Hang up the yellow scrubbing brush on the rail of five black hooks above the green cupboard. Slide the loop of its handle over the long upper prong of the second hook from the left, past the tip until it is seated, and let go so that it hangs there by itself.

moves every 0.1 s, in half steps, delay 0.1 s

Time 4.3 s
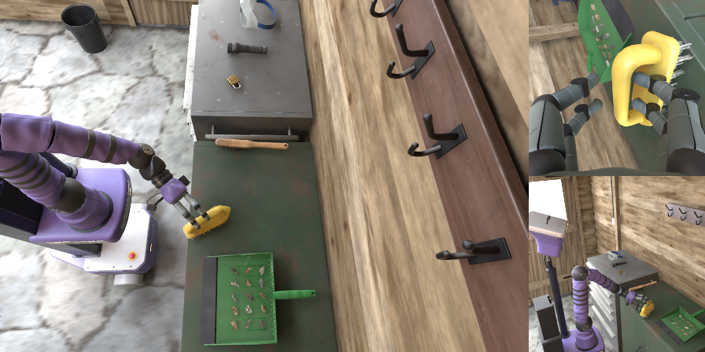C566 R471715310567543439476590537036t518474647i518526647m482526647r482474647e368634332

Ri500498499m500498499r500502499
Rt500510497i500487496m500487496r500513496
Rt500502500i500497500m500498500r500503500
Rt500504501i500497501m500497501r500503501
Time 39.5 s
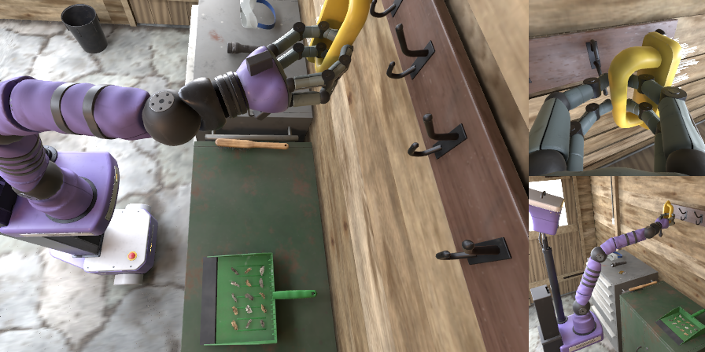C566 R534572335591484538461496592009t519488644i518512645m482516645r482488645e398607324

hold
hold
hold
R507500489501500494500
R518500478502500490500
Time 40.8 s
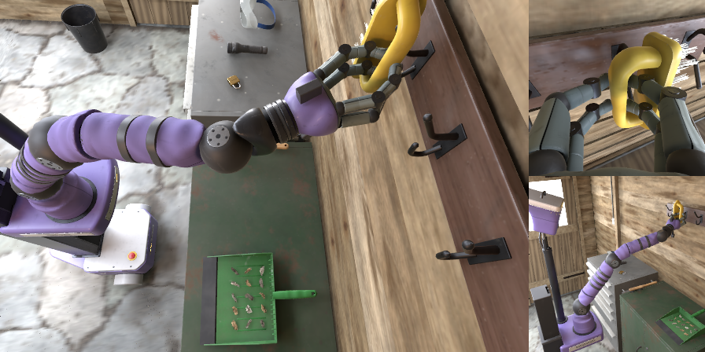C566 R550572328588472538460500592009t519488644i518512645m482516645r482488645e419619319

R521516497
R519520499
R516522500
R513522499
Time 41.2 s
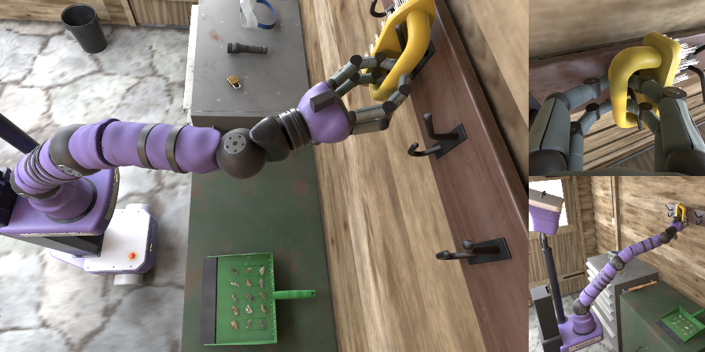C566 R557577328588472538460500592009t519488644i518512645m482516645r482488645e425625318

R509520498
R507516498
R506512500
R502506500
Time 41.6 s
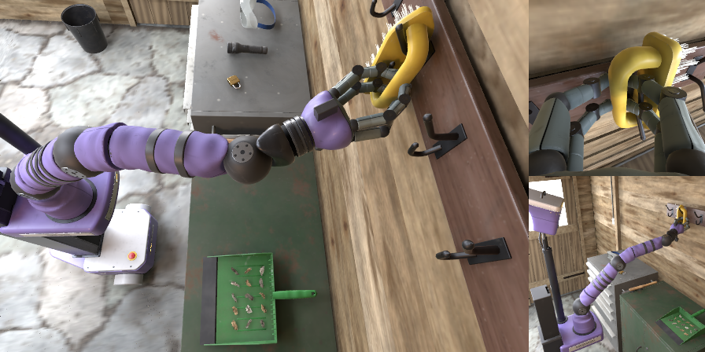C566 R559581328588472538460500592009t519488644i518512645m482516645r482488645e426626318

R500502502
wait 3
Rt499528483m501456469
hold
R498498500
hold
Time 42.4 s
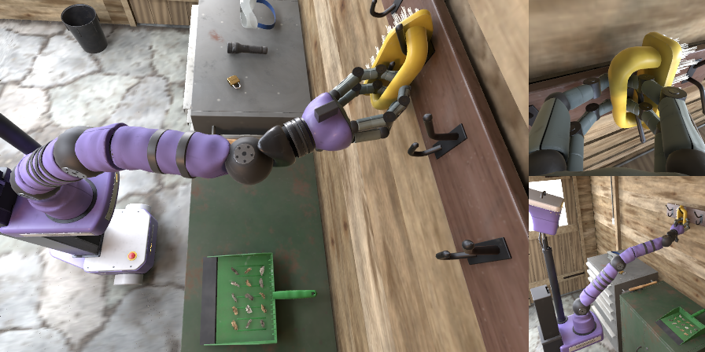C566 R559582328588472538460500592009t518488644i518512645m482516645r482488645e426626318

hold
R498498500
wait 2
Rt500515493i500476489m500475488r500526487
R500498498t500499500i500499500m500499500r500501500
Ri500501500m500501500r500499500
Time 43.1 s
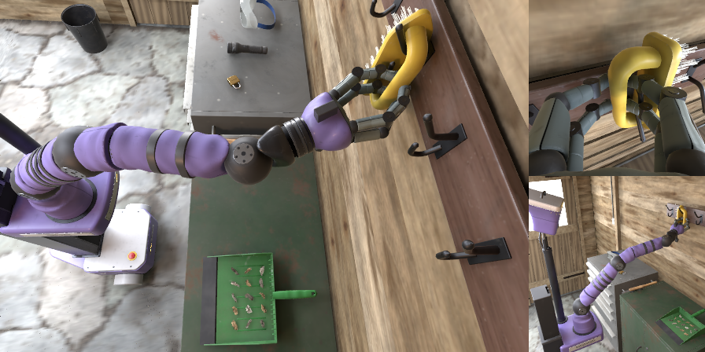C566 R559582328588472538460500592009t518487645i518512645m482516645r482488646e426626318

Rt500499500i500501500m500501500
Rt500500499i500502500m500501500r500499499
Rt500498500i500503500m500501500r500498500
R500500500t500494500i500508500m500504500r500492500
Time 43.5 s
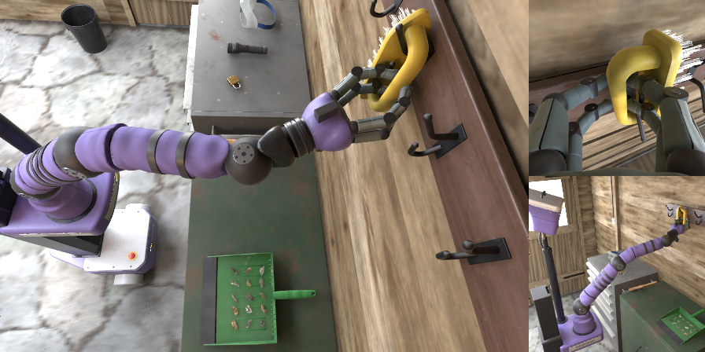C566 R559582328588472538460500592014t518484645i518514645m482519646r482486646e426626318

Rt500493502i500510501m500506501r500492501
Ri500510501m500507501
Ri500508501m500507501
Rm500507501r500498500
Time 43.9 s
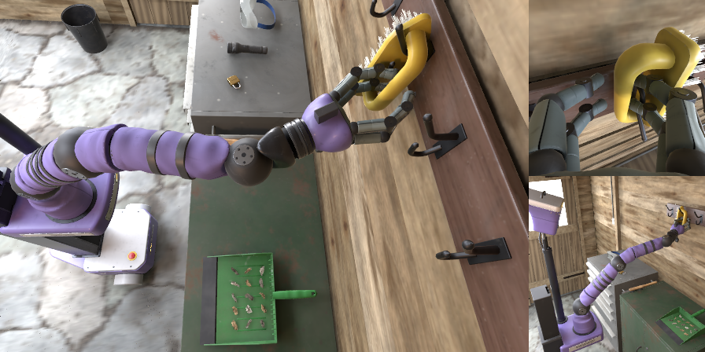C566 R559582327588472538460499592030t518478646i518524646m482522646r482479646e426626318

Ri500503501m500507502
R500498502i500500501m500507502
R501498502i500497500m500507502
R501498502i500496500m500507502
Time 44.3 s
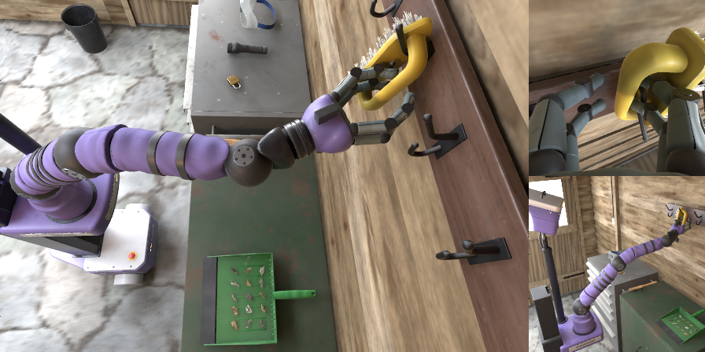C566 R559582327588472538460499592034t518477647i518527647m482524646r482477646e426626318

R501498502
R498500501
R492502500m500506501
R477506494
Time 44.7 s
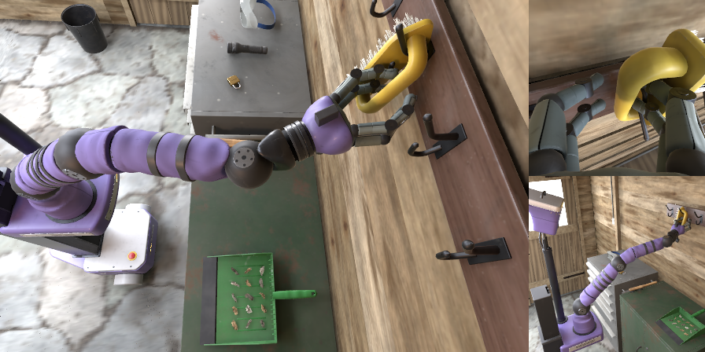C566 R559582326588472538460499592030t518477647i518523647m482526647r482477646e426626317

R460510486500500502500
R440514474500500506500m500499500
R426522467499500510500m500495499
R418524465499500512500m500493499
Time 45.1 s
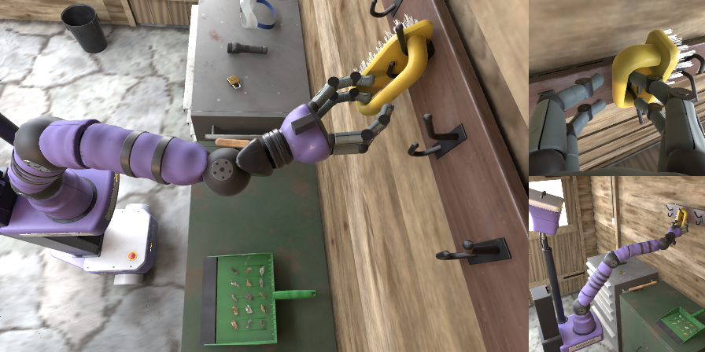C566 R551584323589474538460498592030t518477647i518523647m482530648r482477646e415617317

R416524464499500512500
R429522469499500510500
R448516476498500508500
R470510486499498506500m500499500
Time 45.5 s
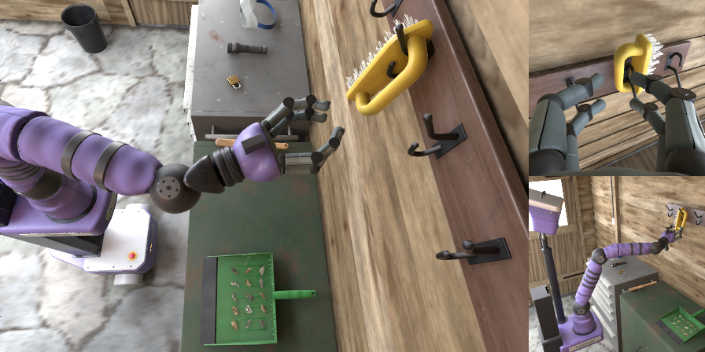C566 R532590315591481538461495592030t518477647i518523647m482524647r482477646e398607318

hold
hold
hold
R500500500
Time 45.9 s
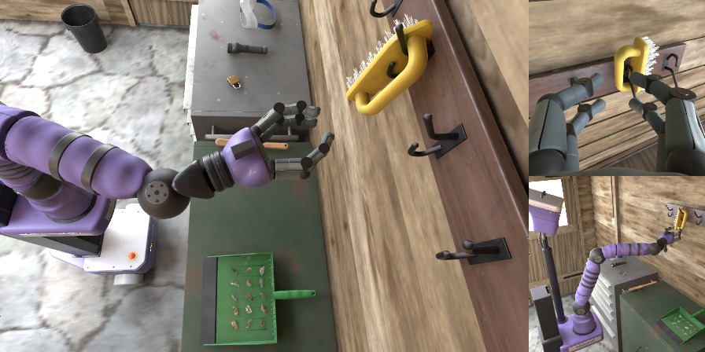C566 R529591314591483538460495592030t518477647i518523647m482523647r482477646e394606318

hold
hold
hold
hold
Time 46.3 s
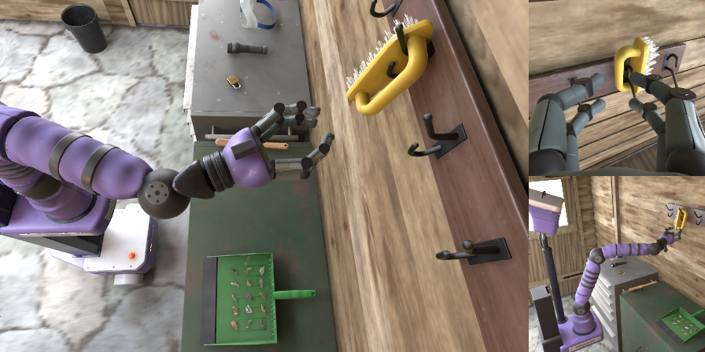C566 R529591314591483538460495592030t518477647i518523647m482523647r482477646e394606318

hold
hold
hold
hold
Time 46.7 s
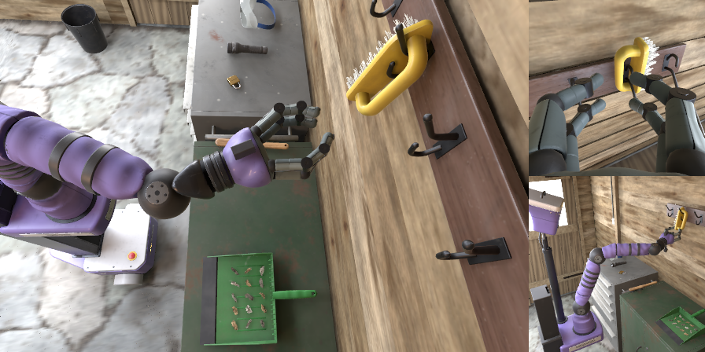C566 R529591314591483538460495592030t518477647i518523647m482523647r482477646e394606318

done
